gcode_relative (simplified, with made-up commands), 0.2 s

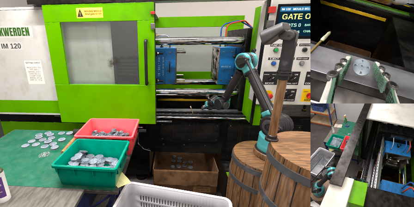R 919 243 110, 82 8 -57, 10 -100 0, 58. Camera -918 583 756, 95 8 -31, 8 -100 -1

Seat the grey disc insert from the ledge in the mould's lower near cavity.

G91 G1 X-0.6 Y0.6 Z3.9 A0.0 B0.0 C0.0 S57.5
